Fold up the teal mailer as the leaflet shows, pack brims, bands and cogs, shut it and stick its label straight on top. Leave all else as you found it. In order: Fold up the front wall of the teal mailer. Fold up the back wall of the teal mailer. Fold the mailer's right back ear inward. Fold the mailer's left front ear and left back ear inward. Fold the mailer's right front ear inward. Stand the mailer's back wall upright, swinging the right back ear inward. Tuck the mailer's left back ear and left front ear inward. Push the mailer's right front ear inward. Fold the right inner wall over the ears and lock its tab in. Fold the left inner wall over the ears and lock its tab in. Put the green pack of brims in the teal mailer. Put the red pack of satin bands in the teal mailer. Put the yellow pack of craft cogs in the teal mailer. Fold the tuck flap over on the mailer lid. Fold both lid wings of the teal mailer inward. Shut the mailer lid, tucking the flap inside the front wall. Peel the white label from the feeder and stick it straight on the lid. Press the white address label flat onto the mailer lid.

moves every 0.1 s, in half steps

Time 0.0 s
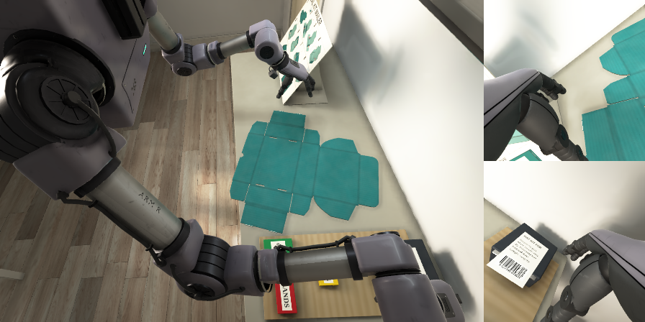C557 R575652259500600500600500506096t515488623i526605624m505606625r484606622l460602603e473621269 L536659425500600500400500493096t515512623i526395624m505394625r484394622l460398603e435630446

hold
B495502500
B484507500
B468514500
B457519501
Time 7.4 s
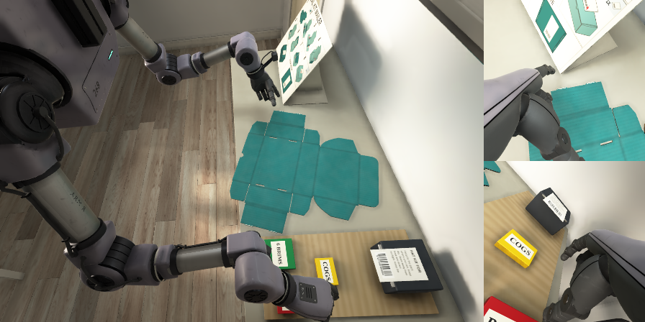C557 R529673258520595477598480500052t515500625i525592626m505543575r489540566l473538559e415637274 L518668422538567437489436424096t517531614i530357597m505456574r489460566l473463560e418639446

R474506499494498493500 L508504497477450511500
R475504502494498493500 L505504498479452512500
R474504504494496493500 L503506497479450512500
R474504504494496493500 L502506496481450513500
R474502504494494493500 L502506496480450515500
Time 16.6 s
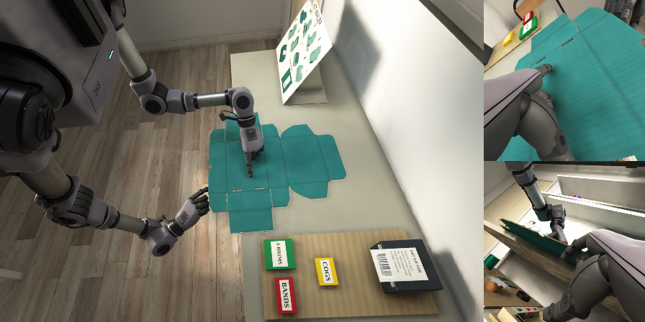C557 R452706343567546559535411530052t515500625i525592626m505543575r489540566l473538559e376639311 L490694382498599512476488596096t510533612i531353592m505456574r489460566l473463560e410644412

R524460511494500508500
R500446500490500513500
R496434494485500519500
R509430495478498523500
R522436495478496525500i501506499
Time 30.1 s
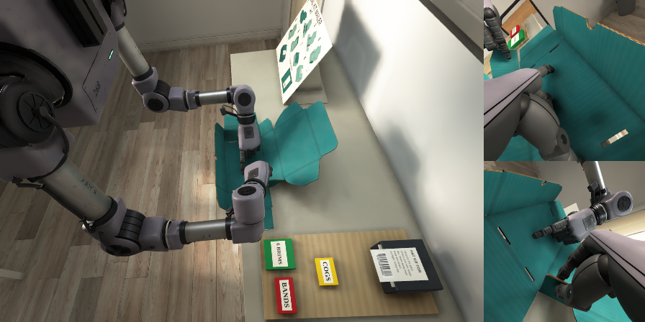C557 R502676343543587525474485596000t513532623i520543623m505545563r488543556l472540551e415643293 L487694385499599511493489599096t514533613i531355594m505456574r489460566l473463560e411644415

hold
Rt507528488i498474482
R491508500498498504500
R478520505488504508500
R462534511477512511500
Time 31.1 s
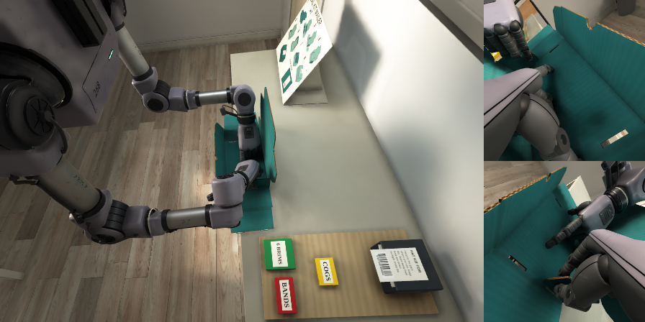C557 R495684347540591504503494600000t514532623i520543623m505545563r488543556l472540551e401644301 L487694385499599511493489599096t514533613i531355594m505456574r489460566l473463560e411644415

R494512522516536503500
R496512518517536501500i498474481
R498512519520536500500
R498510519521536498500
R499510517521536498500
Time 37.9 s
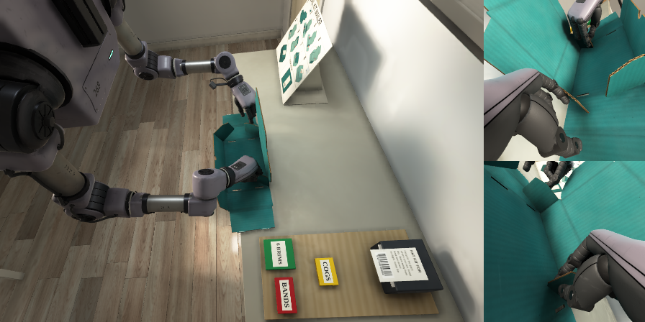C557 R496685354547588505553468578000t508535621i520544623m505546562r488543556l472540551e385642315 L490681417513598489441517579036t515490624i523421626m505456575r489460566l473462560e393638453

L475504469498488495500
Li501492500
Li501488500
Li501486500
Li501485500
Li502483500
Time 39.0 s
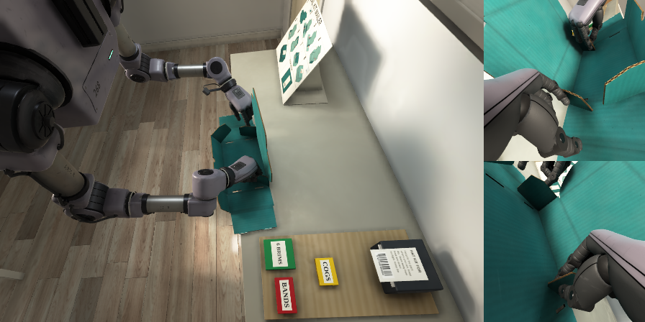C557 R496685354547588505553467578000t508535621i520544623m505546562r488543556l472540551e385642314 L487681413516598488437520575037t515489624i524419626m505456575r489460566l473462560e388638451

R498514504 L499500493i502483498
R501508503 L492500488503492497500
R501506503 L485500480503480495500
L477502478503474493500i500495499
L475502478502472492500i500501500
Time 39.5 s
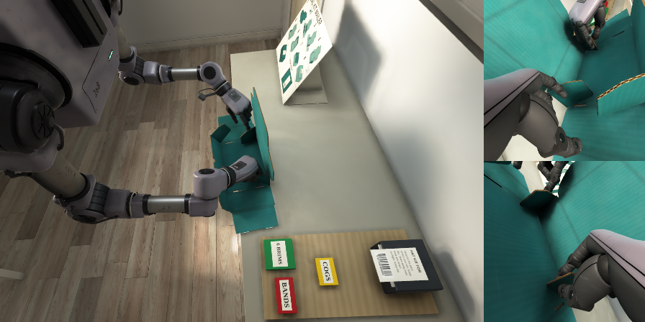C557 R496685354545589505553468578000t509535621i520544623m505545562r488543556l472540551e386642314 L484681410520597491429521568044t515490624i525405624m505456575r489460566l473462560e381638447

L481502474498472490500i500504501
L488504468494474489500i499506501
R497516503 L496504476495482491500i499506501
R492526503 Li499505500
R491530505 L502502501i500504500
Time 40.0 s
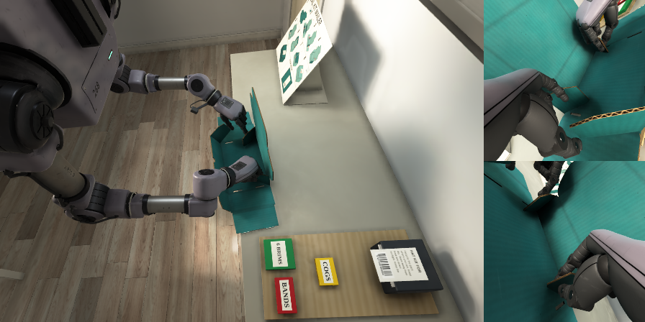C557 R496685354546589505553468578000t508535621i520544623m505545562r488543556l472540551e386642314 L482681404529595493420528553040t515490624i524414626m505456575r489460566l473462560e372638438

R491534505 Li500503500
R489534504 Li500503500
Li500502500
hold
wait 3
L494500504
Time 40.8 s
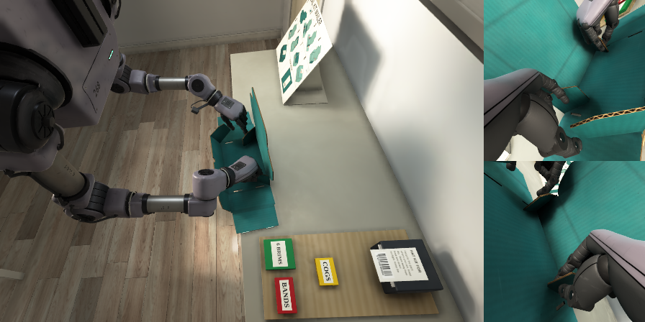C557 R496685354547588505553467578000t508535621i520544623m505546561r488543556l472540551e385642315 L482681404529595493420528554038t515489624i524418626m505456575r489460566l473462560e372638437

hold
L494500504
hold
hold
L489468506t500501500i500501500
L478436510t500497500i500505500
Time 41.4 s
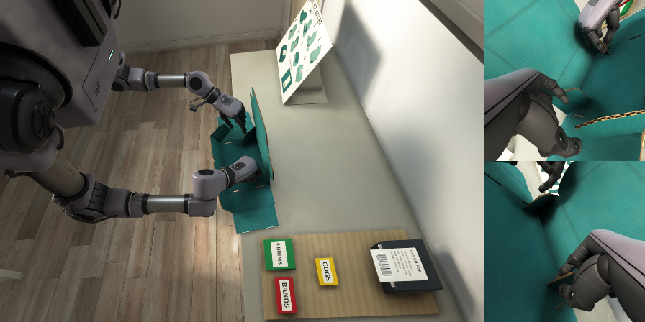C557 R496685354547588505553467578000t508536621i520544623m505546561r488543556l472540551e385642315 L481677405529595493420528554038t515490624i524418626m505456575r489460566l473462560e371638439

L462434507502508496500t500494500i499508500
L447452500501518489500t500490500i499510500
L441476495500528485500t500490500i499510500
L439490494502532481500t500491500i500505500
L439498494500534480500t500498500i500504500
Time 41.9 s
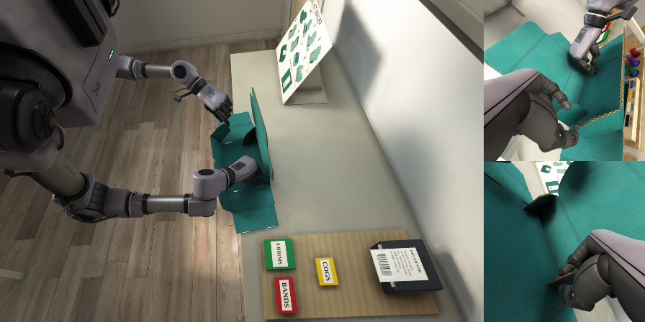C557 R496685354547588505553467578000t508536621i520544623m505546561r488543556l472540551e385642315 L468668404538592488436535568019t515477625i522431626m505456575r489460566l473462560e361630449

L444504496500532480500t500497500
L471522502500524485500t500495499i499507499m500500499r500500499l500500499
L499542502502514492500t500499500i500501500r500500499
L518552504t500499500i500499500r500500501
L520550505r500500501
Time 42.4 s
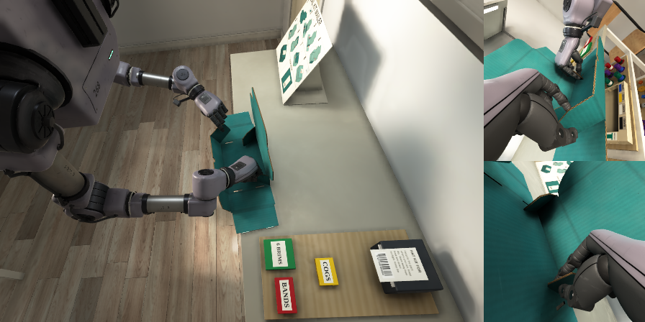C557 R496685354547588505553467578000t508536621i520544623m505546561r488543556l472540551e385642315 L466676404544588482451540577015t515475624i522433625m505456574r489460566l473462559e357629444

L514532504500500500500m500500501l500500501
hold
L497502503
hold
Lt500498500i500501500
Lt500495500i500504500
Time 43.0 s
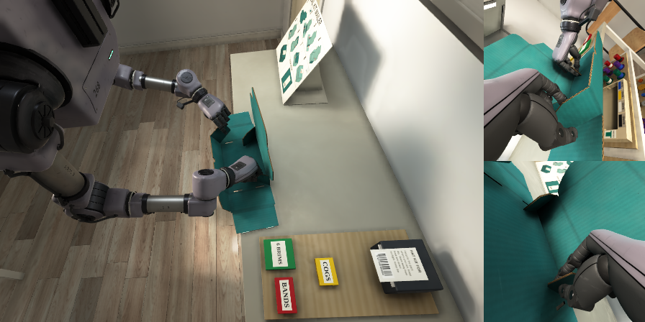C557 R496685354547588505553467578000t508536621i520544623m505546561r488543556l472540551e385642315 L467679404544588482451540577014t515473624i522433625m505456575r489460566l473462560e359631442

Lt500495500
Lt500495500i500504500
Lt500496500i500504500
Lt500496500i500505500
Lt500496500i500505500
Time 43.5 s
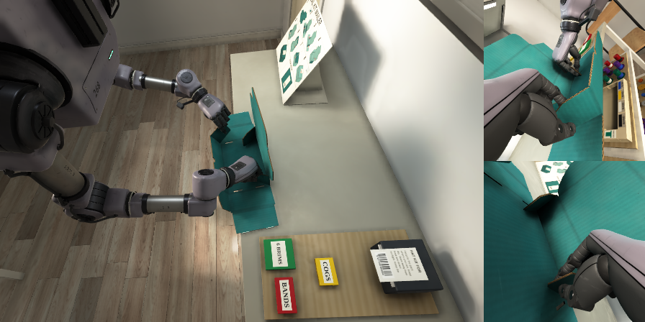C557 R496685354547588505553467578000t508536621i520544623m505546561r488543556l472540551e385642315 L467679404544588482451540577003t515466624i522440626m505456575r489460566l473462560e359631442

Lt500496500i500505500
Lt500496500i500505500
Lt500496500i500505500
Lt500495500i500505500
Lt500497500
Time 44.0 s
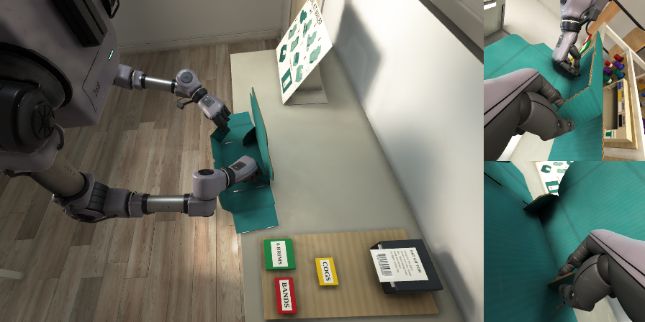C557 R496685354547588505553467578000t508536621i520544623m505546561r488543556l472540551e385642315 L467679404544588482451540577000t515461625i521446626m505456575r489460566l473462560e359631442

Lt501488495i499513494m500500498r500500498l500500499
Lt503476489i498525486m500500497r500500497l500500497
L497502501501502503500t505467482i498533478m500500497r500500497
L503502495504512506500i497532479m500500497r500500497l500500497
L507502490508522512500t505469484i498533479m500500497r500500497l500500498
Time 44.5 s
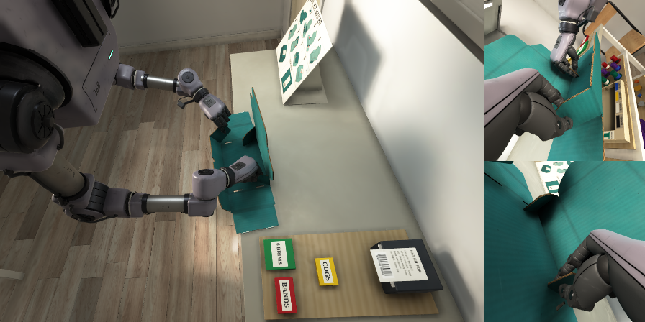C557 R496685354547588505553467578000t508536621i520544623m505546561r488543556l472540551e385642315 L468679403541589481453538580000t514458623i521447625m505456571r489460562l473462556e361632442

L508504486510528518500t505470484m500500497r500500497l500500498
L508506484511528518500m500500497r500500497l500500498
L508506484511530518500
L506508483511530520500m500500497r500499497l500499498
L505508485511530520500
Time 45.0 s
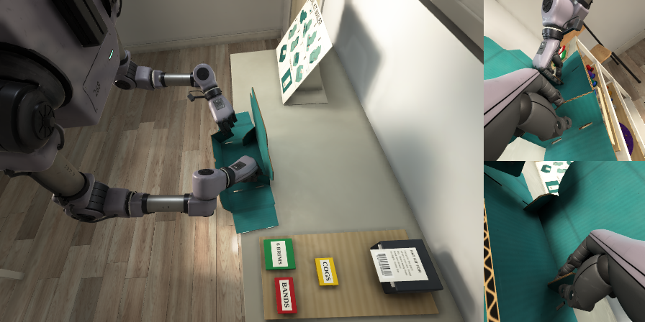C557 R496685354547588505553467578000t508535621i520544623m505546561r488543556l472540551e385642315 L471679398522596482470525592000t513457623i521447625m505456566r488459558l473462553e376638442

L506510483511530518500t507472485m500500497r500499498l500499498
L506510483511530518500
L506508483512530521500i497534478m500499498r500499499l500499498
L505506485511528520500
L507508485509528519500
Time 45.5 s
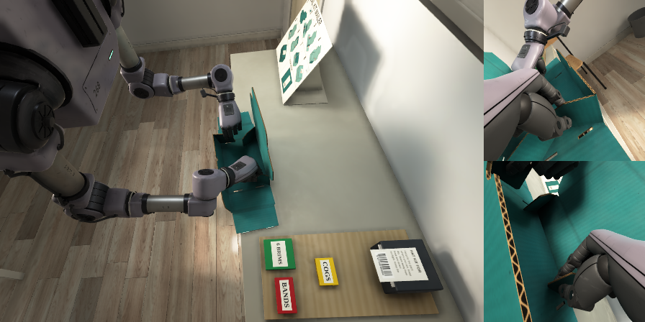C557 R496685354547588505553467578000t508536621i520544623m505546561r488543556l472540551e385642315 L473680393503599487491513599000t513457623i521448625m505455563r488458556l472460551e393643434

L508510493501520522500
L511514501494508528500
L511518505488502532500
L512518508487502529500
L515512511492508518500t508472485r500499500
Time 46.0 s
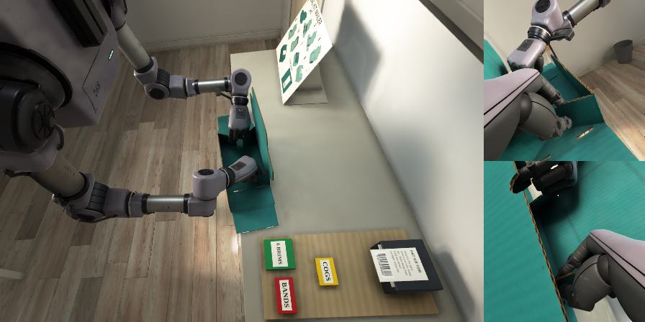C557 R496685354547588505553467578000t508536621i520544623m505546561r488543556l472540551e385642315 L475684393478596480494519598000t513457623i521448625m505455563r488458556l472460551e408644432

L518506513497514507500
L523508513501516503500
L524508511502516501500
L515508507502512501500
L505508503
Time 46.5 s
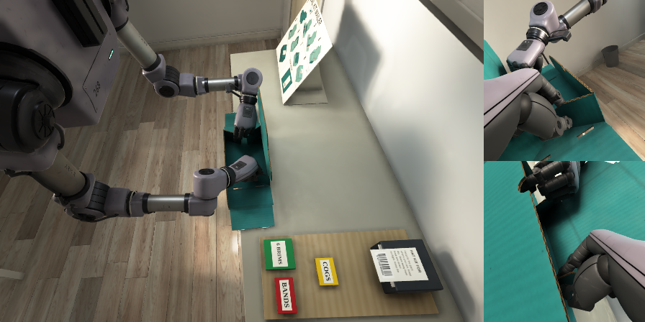C557 R496685354547588505553467578000t508536621i520544623m505546562r488543556l472540551e385642315 L480684395476596483506519598000t514457623i521448625m505455563r488457556l472460550e418642432

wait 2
L500510500
L500516500
L500520500
L499522502t505470484i497532480
L499524502
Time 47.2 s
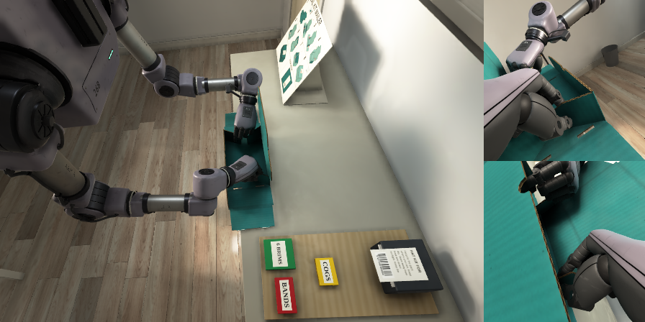C557 R496685354547588505553467578000t508536621i520544623m505546562r488543556l472540551e385642315 L480684395478596482507520598000t514457623i521448625m505455563r488457556l472460550e418642432

hold
hold
R486530498495486506500
R485528495488474508500 L500524500
R483524494485466509500
R483522494485466509500
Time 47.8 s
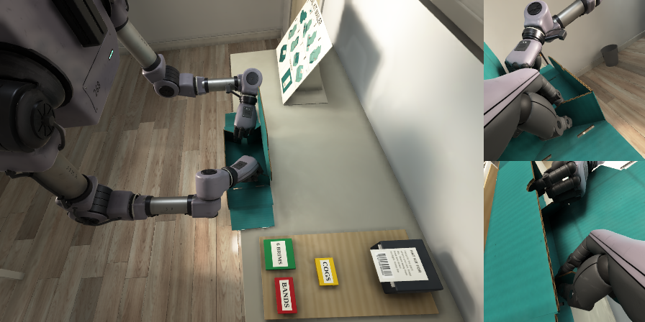C557 R496686354545589505544473586000t508536621i520546624m505545562r488543556l472540551e389643312 L480684395478596482507520598000t514457623i521448625m505455563r488457556l472460550e418642432

R482520492482466510500
R482516492483466508500
R482516487484466506500
R483516485486466502500
R482518481485464500500
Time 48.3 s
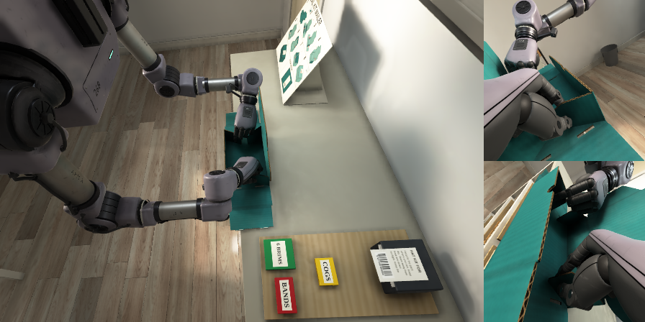C557 R494685352542591504519487597000t510536622i520548625m505545563r488543556l472540551e396644307 L480684395478596483507519598000t513457623i521448625m505455563r488457556l472460550e418642432

R483518479485466500500
R482518476485466500500
R484518477487468499500
R486518483491476500500
hold
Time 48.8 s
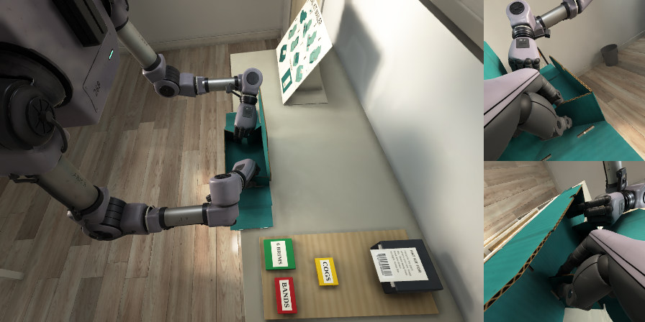C557 R493686349544589507494496600000t510535622i520548625m505545563r488543556l472540551e400644302 L480684395478596482507519598000t513457623i521448625m505455563r488457556l472460550e418642432

Rt507525489i498470480
hold
R489516491t506519493i498476486
R489514491t502507498i499491496
R489510491t500499500i500500499
R489502491i500500499
R492486494t500498500i500499499
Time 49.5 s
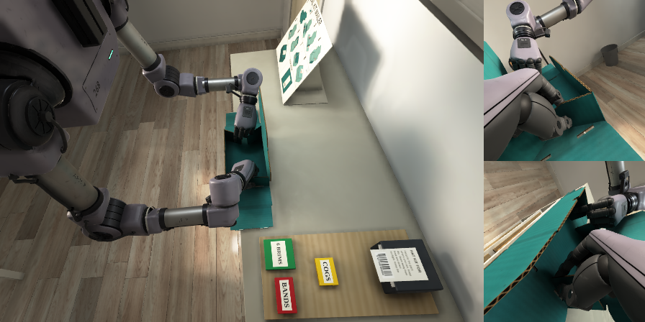C557 R492686348543590506492497600000t510535622i521553626m505545563r488543556l472540551e400644302 L480684395478596482507520598000t513457623i521448625m505455563r488457556l472460550e418642432

R489458495t500498500 L498526499
R482434492499500502500t500496500i500498499
R468436474504508511500t501493501i500505499m500499503r500499503l500499502
R456452456508516521500t503490502i501514499m500499507r500498506l500499504
R450466446510520527500t504488502i502517500m500498507r500497507l500499504
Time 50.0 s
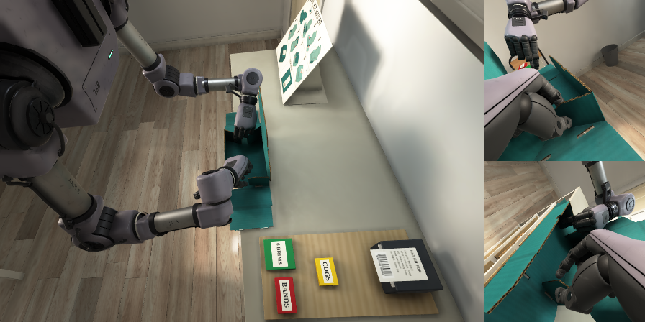C557 R485673343537593506498494600009t511527623i521558625m505544566r488542559l472539553e397643293 L480684395478596482507520598000t513457623i521448625m505455563r488457556l472460550e418642432

R447470443511522529500t503488502i501515501m500500506r500499505l500499505
R445474442511524529500t502488501i501512501m500500505r500500504l500499504
R440482439511524529500t501488500i501511500l500499504
R437500440511524529500t501490500i501510500r500500502
R437516440511522529500t500494500
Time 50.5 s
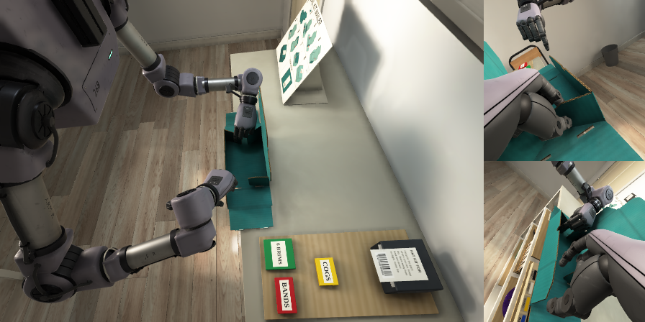C557 R469668329514599510521488597037t515509624i523580625m505543574r489540566l473538559e390631266 L480684395478596482507520598000t513457623i521448625m505455563r488457556l472460550e418642432

R447540452509518524500t500499500
R468558465506514516500
R498566481503508508500t500503500
R528556491501502503500
R551534499t500502500
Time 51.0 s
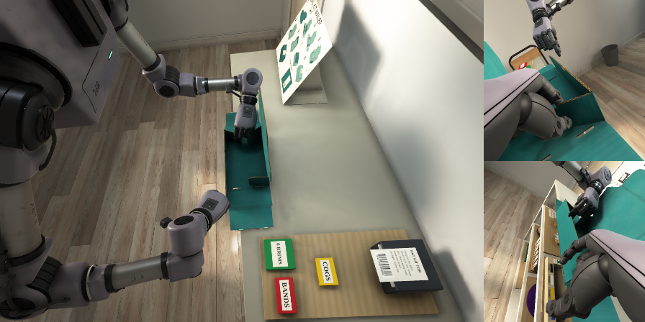C557 R464681321502599514533486593039t515509624i524583626m505543574r489540566l473538560e385627263 L480684395478596482507520598000t513457623i521448625m505455563r488457556l472460550e418642432

R563512502500498500500
R565500517498494499500
R560498532498492499500
R547498546500490500500
R534500546500490500500
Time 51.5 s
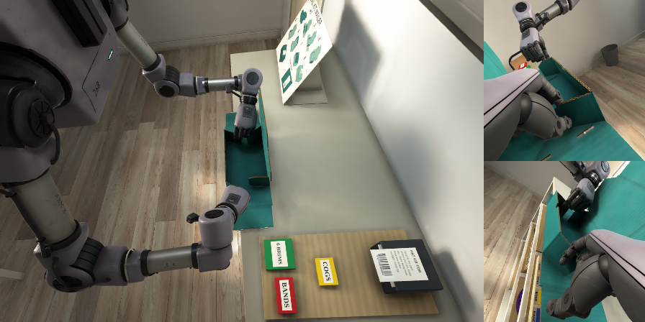C557 R479683327502599514528486595037t515510624i524581626m505543574r489540566l473538560e399637275 L480684395478596482507520598000t513457623i521448625m505455563r488457556l472460550e418642432

R520500542500492500500
R510500535500494500500i501507500
R502502525i501510500
Ri501512500
Ri501512500 L496522500
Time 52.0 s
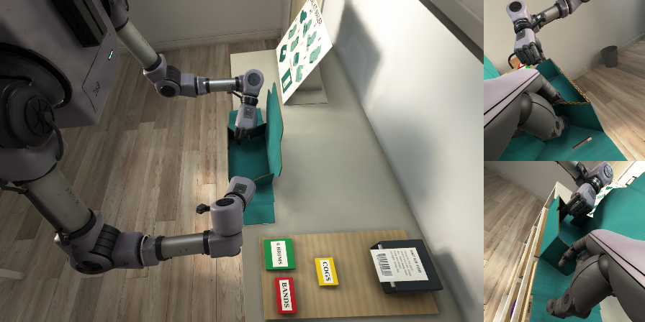C557 R482682334501599515523485596034t515510624i523576626m505543574r489540566l473538560e403640283 L480685395475595482506520598000t510453621i521448625m505455563r488457556l472460550e419642432

Ri501513500 L496524498
Ri501513499
Ri501514499 L497524501
Ri501515499
R494494493
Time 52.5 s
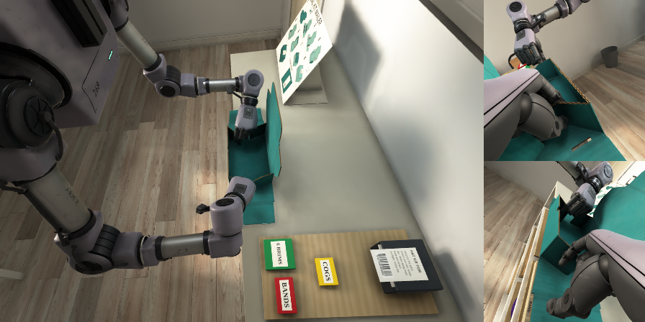C557 R482682333501599514523486596036t515510624i523579626m505543574r489540566l473538560e403640283 L480685395475595482506520598000t510453621i521449625m505455563r488457556l472460550e419642432

R487482466i502516499
R476466438498498499500i501513498 Lt509475487l500500501
R463456422i500501499
R461462436i499492501
R477480468i499490501 L496526500
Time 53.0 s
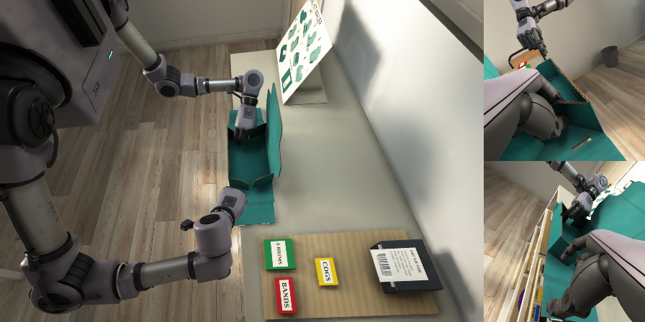C557 R476674320501599514522486597042t515510624i524590625m505543574r489540566l473538560e399631264 L480685395476595482506520598000t510453621i521449625m505455563r488457556l472460550e419642432

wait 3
Ri500499500
hold
R499500497
hold
hold
R499502497
hold
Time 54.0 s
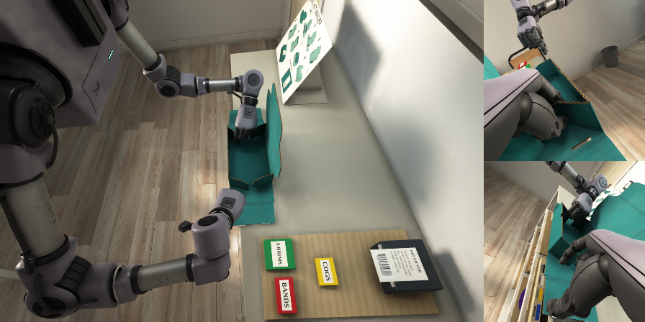C557 R475674319501599514522486597038t515510624i524583625m505543574r489540566l473538560e398630262 L480685395476595482506520598000t510453621i521448625m505455563r488457556l472460550e419642432

R500498500i500498500
R517474510t500503500i500495500
R536450523500496496500t500507500i499492500
R539460531499486488500t500510500i499490500
R528488535498476481500t500510500i499489500
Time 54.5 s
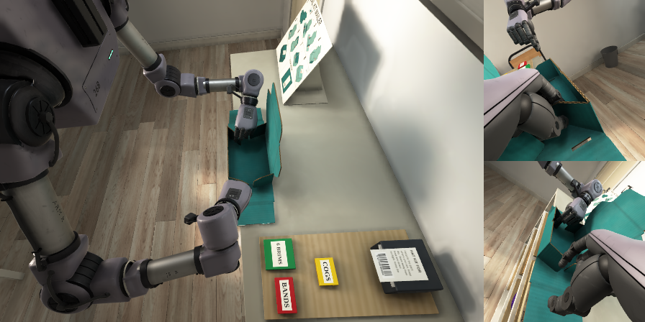C557 R481667323504599513518486597027t515516624i523574625m505543574r489540566l473538560e404632266 L480685395476595482506520598000t510453621i521448625m505455563r488457556l472460550e419642432

R521508536497472477500t500509500i500496500
R519510535498470475500t500502500i500496500
R517512534498470475500t500503500
R520510533498472475500t500502499i500497499
R519512535498472475500t501513497i499488497m500500498r500500498l500500498
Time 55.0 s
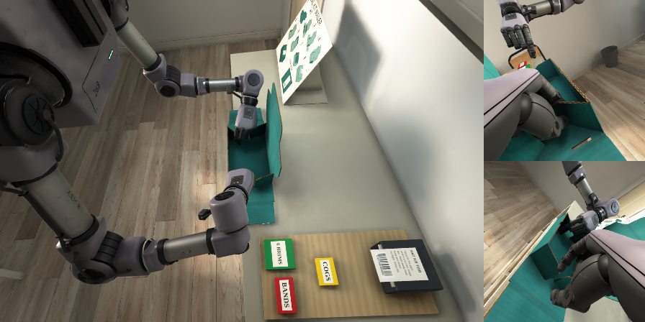C557 R487669332522596515489487599016t515524624i522567625m505543574r489540566l473538560e408639279 L480685395476595482506520598000t510453621i521448625m505455563r488457556l472460550e419642432

R520510533497470477500t500502500i500500501m500500501r500499500l500499500
R520512533497470477500t500505499i500496499m500501500r500500499l500500499
R520512533498472475500t499495501i500506501m500500501r500500501l500500501
R522524530498478479500
R524538524500484487500
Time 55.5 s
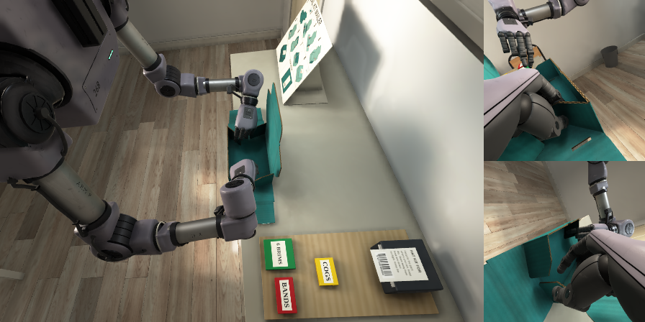C557 R493673341537591521463494593012t515528624i522565625m505543574r489540566l473538559e412642291 L480685395476595482506520598000t510453621i521448625m505455563r488457556l472460550e419642432

R527548519t500499501
R525550514
R515534507498500499500
R506516501
hold
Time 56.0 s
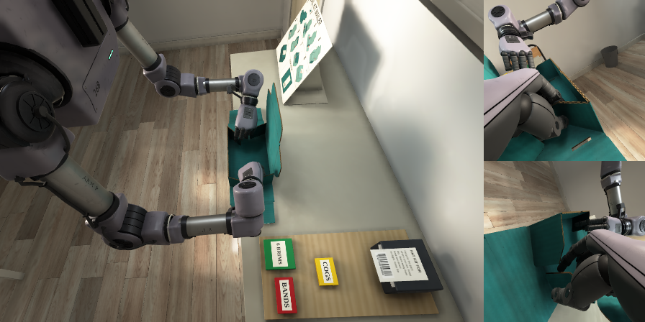C557 R498682345539589522460495591013t515526625i522567625m505543574r489540566l473538560e416643296 L480685395476595482506520598000t510453621i521448625m505455563r488457556l472460550e419642432

hold
hold
Rt500504500i500498501
Rt500506500i499497501
Rt500506500i499495500
Rt500506500i499493500
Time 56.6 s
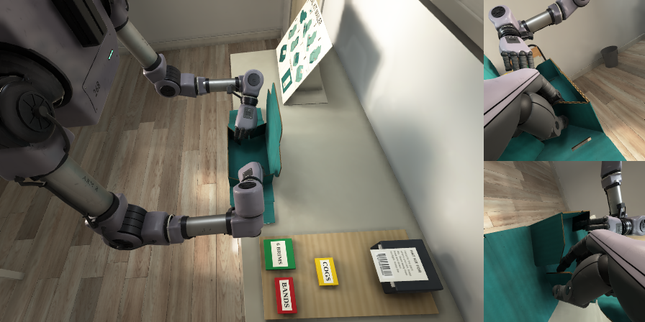C557 R498682344539589522460495591007t515532625i522564626m505543574r489540566l473538560e416643296 L480685395476595482506520598000t510453621i521448625m505455563r488457556l472460550e419642432

Rt500505500i499493500
Rt500505500i499494500
Rt500505500i499493500
Rt500505500i499493500
R499500502499506502500t500506500i499494499
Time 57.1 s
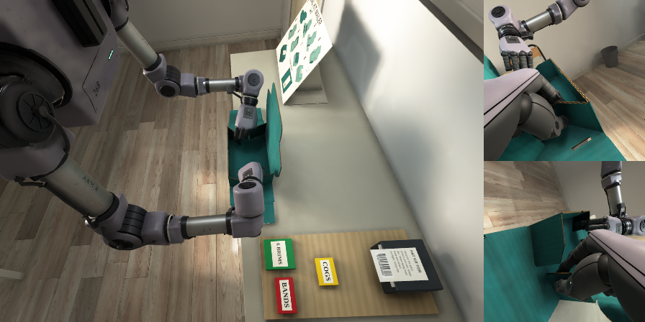C557 R498682344539589522460495591000t515538625i521555627m505543574r489540566l473538560e416643296 L480685395476595482506520598000t510453621i521448625m505455563r488457556l472460550e419642432

R498498508499520502500t502512495i499486494m500500499r500500499l500500499
R497500516498530504500t503526488i498476487m500500497r500500497l500500497
R496500518497534503500t505535480i497466478
R497498516497536503500i497468479m500500497r500500497l500500497
R497498516497536503500t505534482m500500497r500500497l500500498
